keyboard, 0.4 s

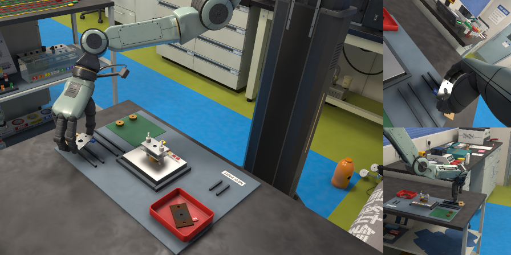R -261 592 791, 0 100 0, -37 0 -93, 63, tips 19 14 149, 31 95 150, 8 96 150, -13 50 70. Base. Camera 641, 4 56 83, 100 -8 0

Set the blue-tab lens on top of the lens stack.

> d52 r60 s10 q17 x15 ring 0 1 -2
